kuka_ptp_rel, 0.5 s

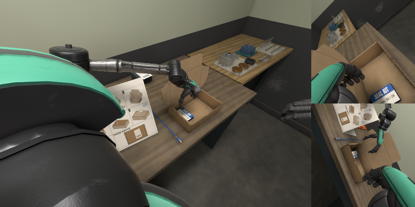R joints 56 14 -22 61 70 -93 -91, 588 -99 247, 29 17 -94, -29 95 8, 88, tips 15 -4 124, 21 98 126, 4 98 125, -12 99 122, -28 99 105. L joints 58 69 -74 106 51 -50 40, 501 288 152, -1 2 -100, -99 13 1, 77, tips 15 0 125, 21 -93 126, 4 -93 126, -13 -94 122, -26 -91 109. Torso joints 413. Base. Head 46 46. Camera 60 58 613, 48 50 -72, 72 -70 -1

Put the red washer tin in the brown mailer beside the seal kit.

R: PTP_REL {A1 0.07, A2 -0.04, A3 -0.02, A4 -0.16, A5 -0.01, A6 0.02, A7 -0.07}
R: GRIP(88.3)
L: PTP_REL {A1 5.64, A2 12.17, A3 7.27, A4 16.78, A5 5.75, A6 -16.46, A7 6.57}
L: GRIP(77.1)
